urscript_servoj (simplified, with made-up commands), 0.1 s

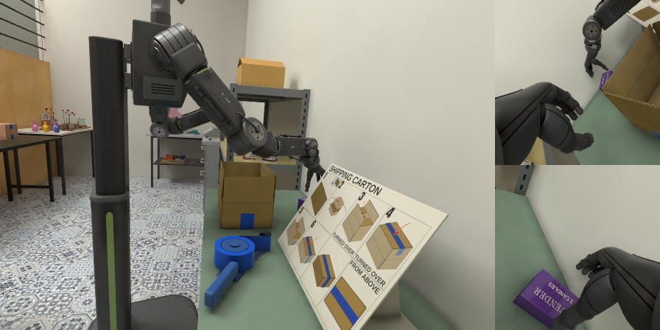R joints 37 13 -32 59 24 -50 6, 640 -141 876, 0 0 -100, 97 26 0, 75, tips 12 -5 105, 18 83 106, 4 83 106, -10 83 102, -23 84 88. L joints -1 36 -18 131 36 -61 2, 427 134 1008, 19 -15 -97, -78 58 -24, 30, tips 13 -18 104, 18 -61 105, 4 -60 105, -10 -61 102, -23 -63 92. Torso joints 862. Base. Camera -46 -993 1165, 40 90 -20, 92 -40 6
right: servoj([0.6372, 0.2202, -0.5577, 1.0349, 0.4238, -0.8809, 0.0971])
right: rq_move(17)
right: set_thumb([0.012, -0.005, 0.105])
right: set_index([0.018, 0.083, 0.106])
right: set_middle([0.004, 0.083, 0.106])
right: set_ring([-0.010, 0.083, 0.102])
right: set_little([-0.023, 0.084, 0.088])
left: servoj([-0.0171, 0.6333, -0.3143, 2.2827, 0.6223, -1.0656, 0.0318])
left: rq_move(160)
left: set_thumb([0.013, -0.018, 0.104])
left: set_index([0.018, -0.061, 0.105])
left: set_middle([0.004, -0.060, 0.105])
left: set_ring([-0.010, -0.061, 0.102])
left: set_little([-0.023, -0.063, 0.092])
set_torso([0.862])
set_base([0.000, 0.000, 0.0000])

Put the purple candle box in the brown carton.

right: servoj([0.6395, 0.2054, -0.5611, 0.9769, 0.4260, -0.8329, 0.0812])
right: set_ring([-0.010, 0.084, 0.102])
left: rq_move(161)
left: set_index([0.018, -0.060, 0.106])
left: set_little([-0.023, -0.062, 0.092])
set_base([0.000, 0.000, -0.0001])
